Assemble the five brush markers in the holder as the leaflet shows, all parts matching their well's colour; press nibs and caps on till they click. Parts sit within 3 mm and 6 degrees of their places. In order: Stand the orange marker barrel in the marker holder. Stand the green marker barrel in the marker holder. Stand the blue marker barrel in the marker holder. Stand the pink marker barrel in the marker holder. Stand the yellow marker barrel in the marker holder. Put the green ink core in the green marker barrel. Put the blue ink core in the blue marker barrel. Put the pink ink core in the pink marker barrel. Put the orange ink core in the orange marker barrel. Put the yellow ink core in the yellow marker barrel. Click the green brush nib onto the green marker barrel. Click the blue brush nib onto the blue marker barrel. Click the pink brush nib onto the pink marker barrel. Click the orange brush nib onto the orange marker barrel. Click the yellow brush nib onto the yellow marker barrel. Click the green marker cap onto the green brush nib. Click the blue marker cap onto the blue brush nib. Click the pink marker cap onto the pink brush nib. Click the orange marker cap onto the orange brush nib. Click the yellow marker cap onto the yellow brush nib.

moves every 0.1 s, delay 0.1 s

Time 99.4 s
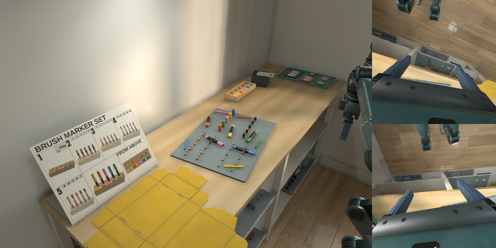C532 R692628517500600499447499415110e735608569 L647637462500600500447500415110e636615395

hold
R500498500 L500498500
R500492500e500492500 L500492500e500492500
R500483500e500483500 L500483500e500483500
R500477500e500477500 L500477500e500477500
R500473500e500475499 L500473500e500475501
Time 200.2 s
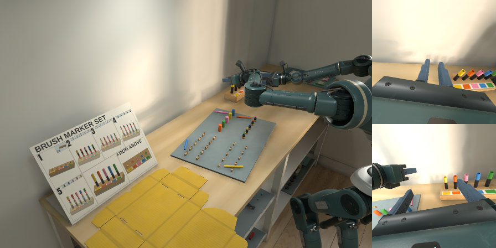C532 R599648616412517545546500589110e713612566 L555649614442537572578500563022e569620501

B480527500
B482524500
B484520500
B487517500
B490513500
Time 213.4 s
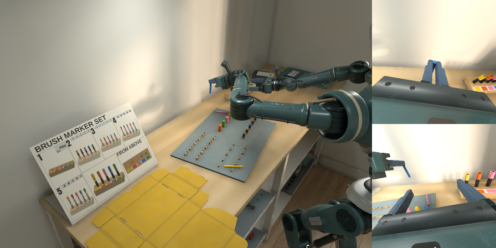C532 R585648598412517545546500589110e699612548 L534640589442536573578500563009e552618475

hold
hold
B501498500
B504495500
B507491500
L500500501 B510487500
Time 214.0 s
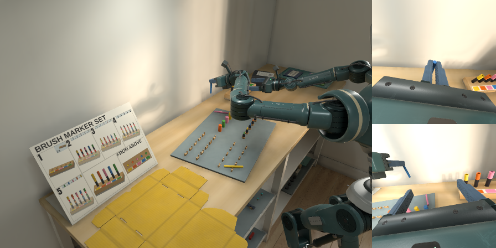C532 R586648599412517545546500589110e700612548 L535640590442536573578499562009e552618476

B512483500
B515480500
B518477500
B520474500
B522471500
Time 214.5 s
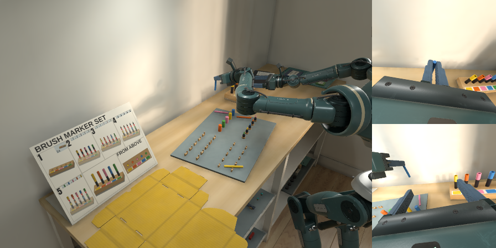C532 R594648609412517545546500589110e707612558 L542640601442536573578499562009e559618485

B524468500
B526466500
B527464500
B528463500
B529462500
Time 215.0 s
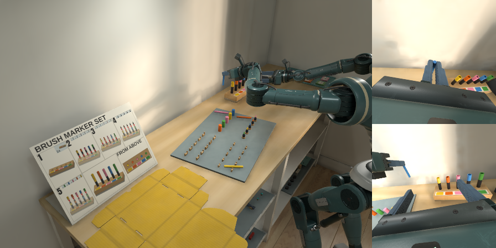C532 R607648627412518545546500589110e720612575 L556640618442536573578499562009e572618502

B529461500
B530460500
B530460500
B530461500
B529462500
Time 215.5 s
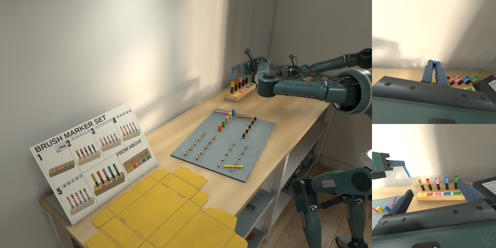C532 R623648648412517545546500589110e736612595 L572640639442536573578500562009e588618523

B529463500
B527464500
B526466500
B524468500
B522470500
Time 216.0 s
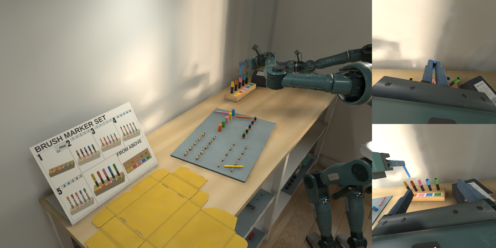C532 R638648667412517545545500589110e751612615 L586640658442536573578500562009e603618542

B520473500
B518476500
B516480500
B513483500
B510487500
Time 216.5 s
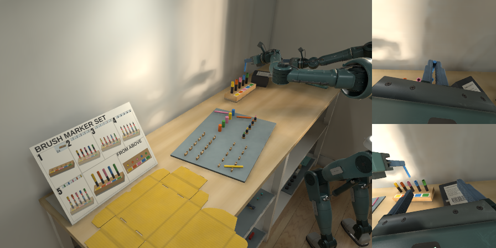C532 R648648680412517545545500589110e761612629 L596640671442536573578500562009e613618556

B507490500
B504494500
hold
hold
hold
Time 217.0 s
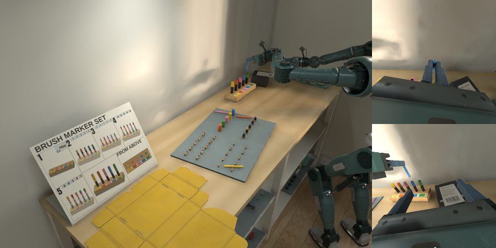C532 R651648683412517545545500589110e765612633 L599640675442536573578500562009e617618561

R500505499 L498501499
R500511498 L496503498
R500521497 L494507497
R500528497 L494509497500500501500
R501533497500501500500 L496509498
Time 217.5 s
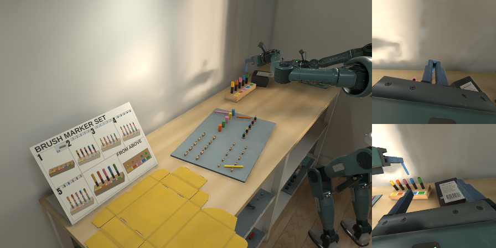C532 R650654682412518545546500589110e764616633 L597642674442536573578500562009e617619559

R501532497 L498506499
R500526497
R500518498 L500501500
R500509499
hold
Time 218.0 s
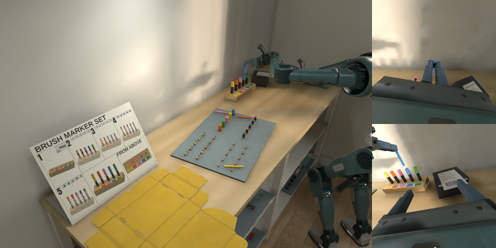C532 R651667681413518546546500589110e763628631 L597644674442536573578500562009e617620559

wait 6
L501500501
hold
L500500500
hold
L500501500
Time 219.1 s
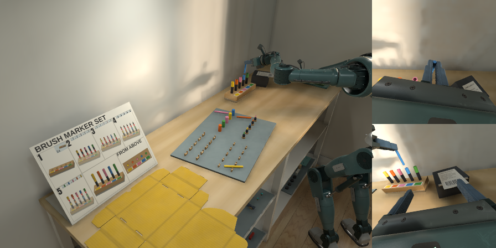C532 R651667681413518546546500589110e763629631 L597644674442536573578500562009e617620559

L500506502
L500511503
L500510502
L500507501
L500506500
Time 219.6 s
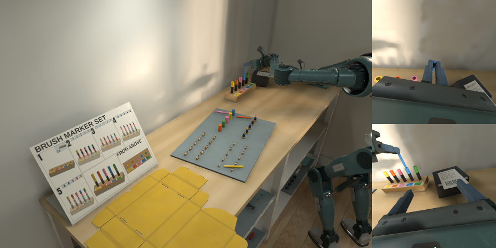C532 R651667681413518546546500589110e763629631 L597648674442536573578500562009e617621560

L500506500
hold
hold
hold
L501509500
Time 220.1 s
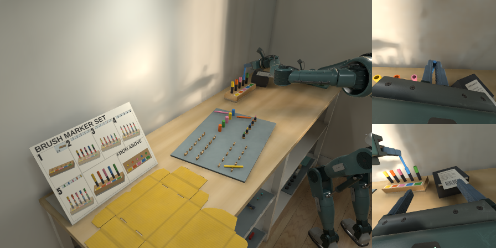C532 R651667681413518546546500589110e763629631 L597650674442536573578500562009e617622560

L501517501
L500521501
L499521500499500499500
L500520499
L501520500
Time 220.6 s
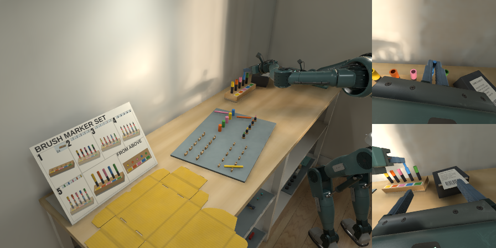C532 R651667681413518546546500589110e763629631 L597659675442537573578500562009e618625561

L500513500
L500507500500500500515
L500501500500500500513
L500500500
hold
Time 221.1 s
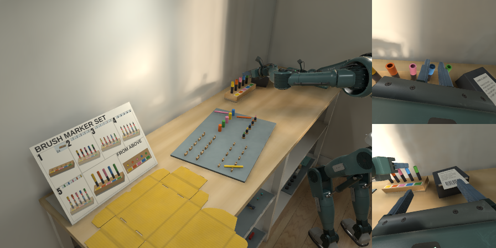C532 R651667681413518546546500589110e763629631 L597663675442537573578500562022e619627562

hold
hold
hold
hold
L501496498
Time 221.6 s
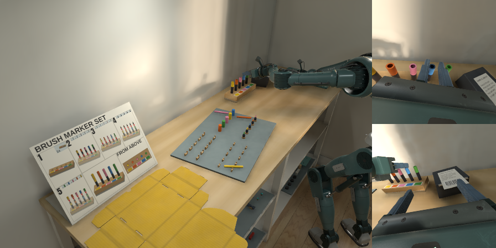C532 R651667681413518546546500589110e763629631 L597663675442537573578500562022e619627562

L503491494500499500500
L502486489499495499500
L501485486497491497500
L497488484496487496500
L494493483495484495500
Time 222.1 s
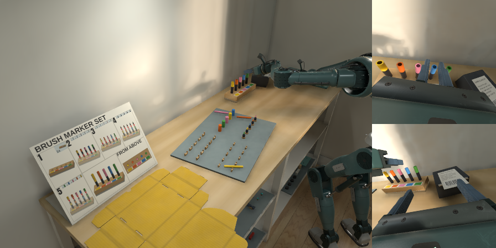C532 R651667681413517546546500589110e763629631 L598658670437541566572500569022e618625560

L493497483495482493500
L492499483495481493500
L493501483495482493500
L492502483496482493500
L493502483497482493500e504495510
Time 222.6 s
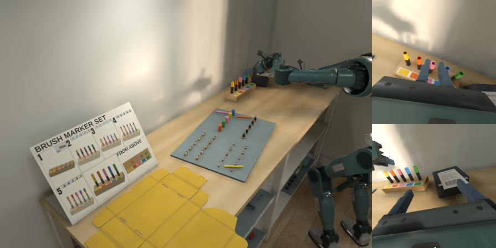C532 R651667681413518546546500589110e763629631 L594657661425554540547500588022e619623564

L493502483497482492500
L493502483497482492500
L494502484498482492500
L494503484499481492500
L494503484499482492500
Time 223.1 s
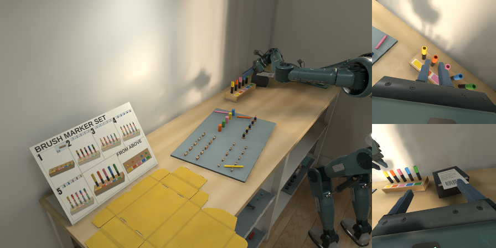C532 R651667681413518546546500589110e763629631 L590658652426566512515500599022e621621570

L495503484500482492500
L495503484500482492500
L495504484501482492500
L495504485501482492500
L495504484502482492500
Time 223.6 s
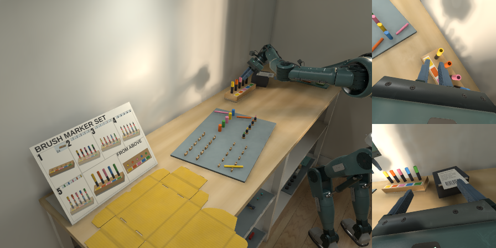C532 R651667681413518546546500589110e763629631 L587660643436576489482499598022e624621574

L496503485502482492500
L496504486503482493500
L496504487503482493500
L495504486504482493500
L495503486504482493500
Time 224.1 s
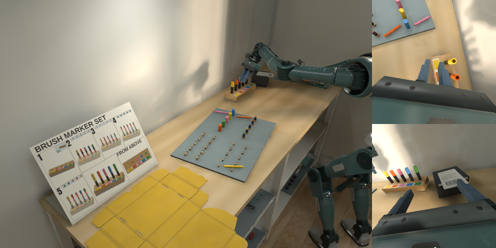C532 R651667681413518546546500589110e763629631 L585662636454585474451500587022e625621576

L496504486505482494500
L496504488505482494500
L495504487506482494500
L495504488506482495500
L495504488506482495500
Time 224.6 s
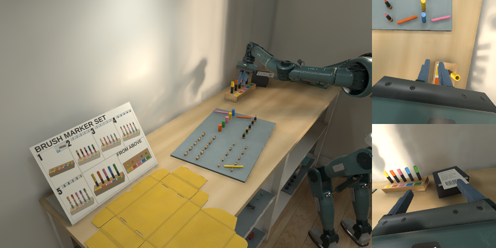C532 R651667681413518546546500589110e763629631 L582664629474592471425500566022e625621576

L496504489507482495500
L496504489507482496500
L495504488507482497500
L494504489507482497500
L494504489508483498500e490500483
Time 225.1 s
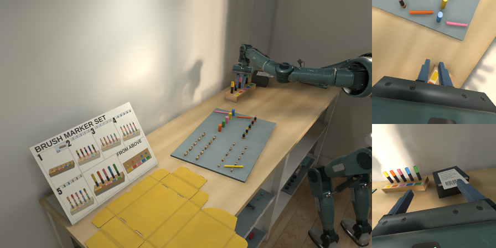C532 R651667681413518546546500589110e763629631 L580666623490597477407500537022e622622571

L495504490508483498500
L494504489508482498500
L493505490508482499500
L493505490508482500500
L493504490509482500500
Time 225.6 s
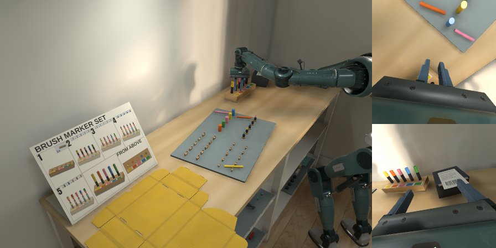C532 R651667681413518546546500589110e763629631 L576668617499599490400499505022e618623562

L493504490509482500500
L493504490508482501500
L493504490508482502500
L492504490508483502500
L491504489508483503500
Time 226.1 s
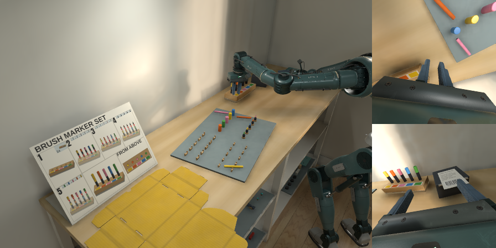C532 R651667681413518546546500589110e763629631 L572670612498600505404499472022e614626548

L491505489507482503500
L491505489507482503500
L491505490507482504500
L491505489507482505500
L491505489507483505500
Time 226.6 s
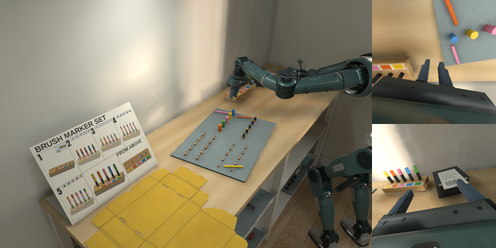C532 R651667681413518546546500589110e763629631 L568673606488598516419499442022e613625535

L491505489506483506500
L491505489506482506500
L490506488506482506500
L490507487505482506500
L490508488504482507500
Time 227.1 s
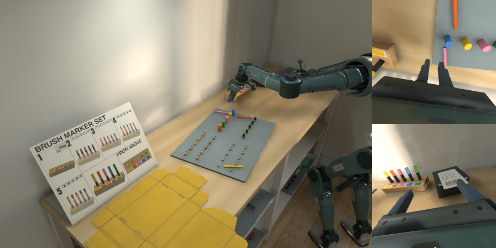C532 R651667681413517546546500589110e763629631 L563676600472594520442500419022e613620523

L490508489504483507500
L491509489504485507500
L494510490502488505500
L496508494501492503500
hold
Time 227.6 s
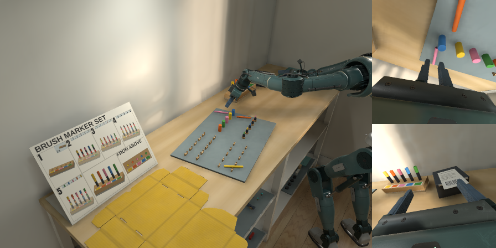C532 R651667681413518546546500589110e763629631 L558681595457589515466500406022e613617519

L499501499500499501500
hold
hold
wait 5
L500507500501498500500
L500515501501497500500
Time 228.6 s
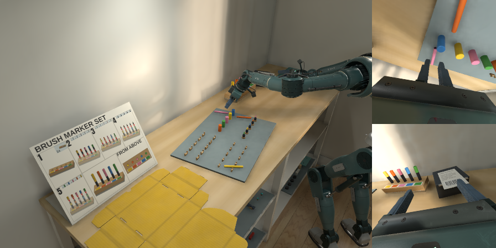C532 R651667681413518546546500589110e763629631 L558682594456588515468500405022e613617519

L501522501501497500500
L501524501501497500500
L501519500
L500511500
L500505500
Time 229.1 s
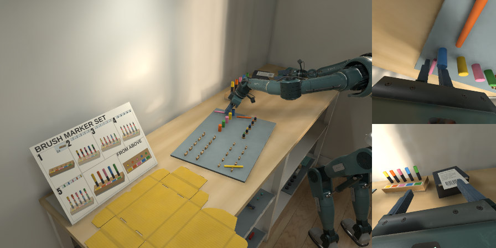C532 R651667681413518546546500589110e763629631 L558692594455588514473501404022e613621521

hold
hold
L500501500500500500478
hold
hold
hold
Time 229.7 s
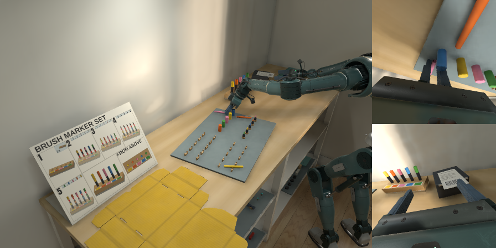C532 R651667681413517546546500589110e763629630 L558692594455588514473501404011e613621521

hold
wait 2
L500498501
L500494501
L500486500
L500480499
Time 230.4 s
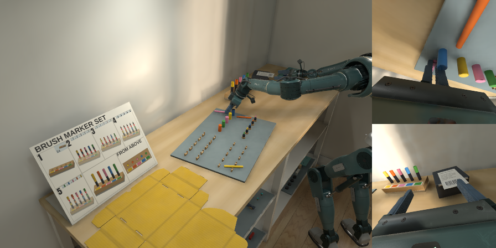C532 R651668681413518546546500589110e763629631 L558691595455588514472501404009e613621521

L500478499
L499481500
L500489500
L500497500
hold
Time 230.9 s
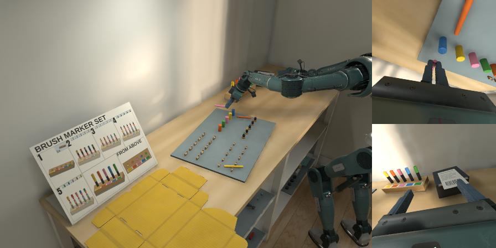C532 R651667681413517546546500589110e763629631 L558682594455588514472501404009e613618519

hold
L501496502499498498500
L503493504499495496500
L505490507499490494500
L507488510499487493500
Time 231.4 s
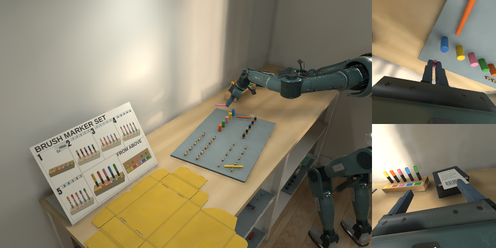C532 R651667681413518546546500589110e763629631 L559681595457590512476501403009e613619521

L509487512499485491500
L510488513499484490500e500512528
L510489513499483490500
L509490514500484490500
L510491514501484490500
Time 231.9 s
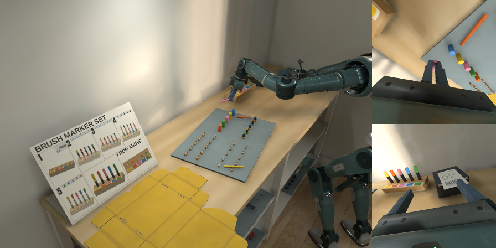C532 R651667681413518546546500589110e763629630 L564674602473596499506501400009e613626534

L510490514502484490500
L510490515502483490500
L510491515502484490500
L509491516503484491500
L509491516504484491500
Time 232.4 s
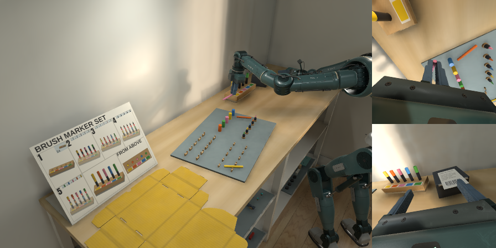C532 R651667681413518546546500589110e763629630 L569668610492600497535500406009e615628549

L510491516505484491500
L510491516505484492500
L509490516506484492500
L509491517506484492500
L508491517507484492500
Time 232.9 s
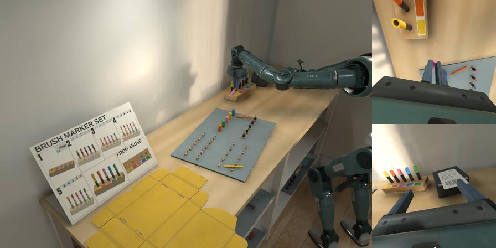C532 R651667681413518546546500589110e763629630 L574663618507600507561501421009e617626558

L508491518507484493500
L508491517508484493500
L508491517508484494500
L507491518508484494500
L507491518509483494500
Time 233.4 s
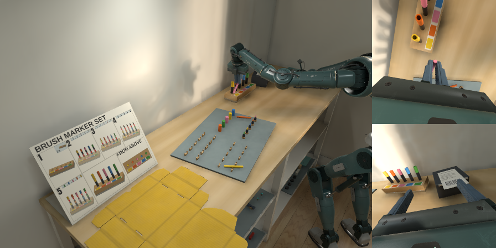C532 R651667681413518546546500589110e763629630 L578658628516596523582500443009e618626561

L507491518509484495500e498506491
L507491517509484496500
L507491518510484496500
L506491518510484496500
L505491518510484497500
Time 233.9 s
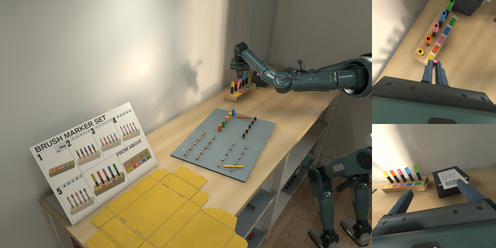C532 R651667681413518546546500589110e763629631 L582654637514589544595500470009e617629557

L505491518511484498500
L505491517511484499500
L505491517510484499500
L505491517510484500500
L504492518511484500500
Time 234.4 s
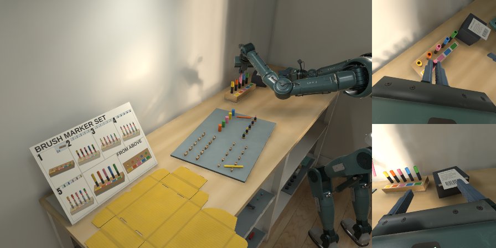C532 R651667681413518546546500589110e763629631 L585649646501579562600499499009e617635552

L504493516510485501500
L505492516509487501500e513525512
L504492515509487502500e530544534
L503495514509485502500e543549546
L502496514509483503500e548540546
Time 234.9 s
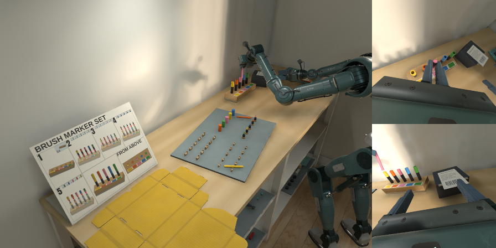C532 R651667681413518546546500589110e763629631 L587644655482566573597499525009e623647557

L502495514509482504500e549530544
L503496515508483504500e550522540
L503497515508483505500e551515538
L503500514508484505500e549511531
L503505511507487505500e544509523
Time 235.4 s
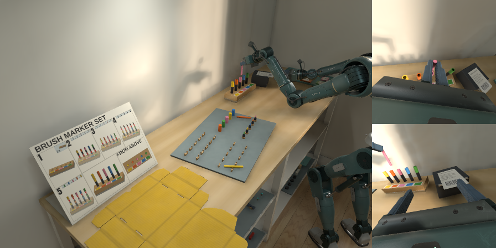C532 R651667681413518546546500589110e763629631 L588642662456552573585498553009e649662578

L503509508504491504500e534506516
L502510505502495502500e522504509
L501507502e512502504
L501504501
hold
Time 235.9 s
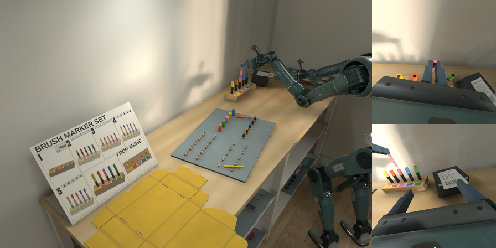C532 R651667681413518546546500589110e763629631 L589646665445545570578498562009e664665585

hold
L500500500
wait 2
L499503500499500499500
L498506500498500498500e504497505
L498507500498500499500e507497507
L500506501e508499505
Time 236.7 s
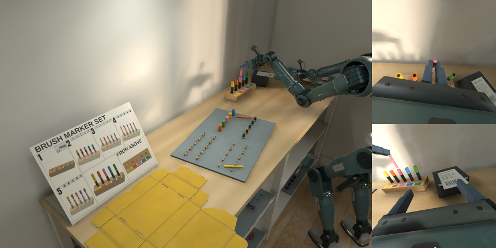C532 R651667681413518546546500589110e763629630 L589647665446547570578498562009e665664586

L500506500e508500503
L501506500e508500503
hold
hold
hold
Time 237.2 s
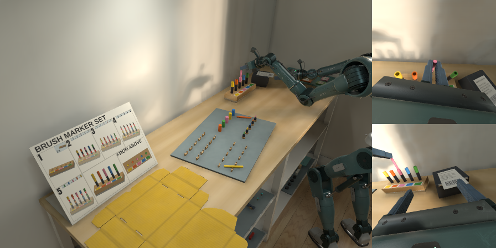C532 R651667681413518546546500589110e763629631 L589650665446548569578499562009e669664588

L499508500e506500502
L499516500e513500504
L500520500500500499500e516501504
L500520500e515500504
L500520500e514500504
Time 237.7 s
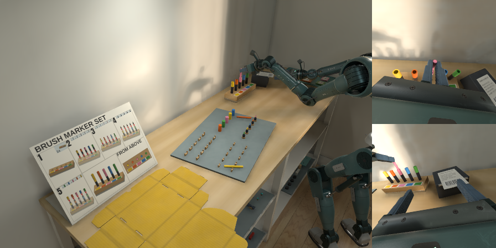C532 R651667681413518546546500589110e763629630 L589655665446548570579498562009e673664589

L500518500e513499504
L500513500e508500502
L500506500500500500514
hold
hold
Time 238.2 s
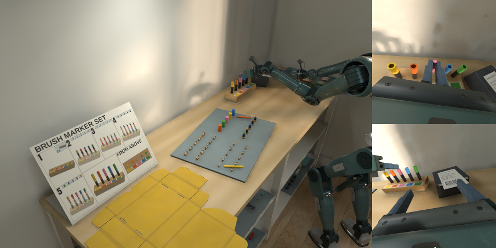C532 R651667681413518546546500589110e763629630 L589663665446548569578498562012e678664591

hold
hold
hold
L501495497
L503490493499499499500
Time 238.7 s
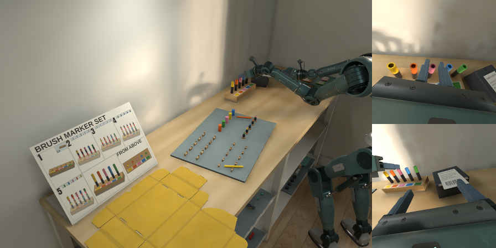C532 R651667681413518546546500589110e763629630 L589663665446548569578498562023e678664591

L503485486497497498500
L501483478494496495500
L497488470491494492500
L494495465489491490500
L492502463488490489500e494484511
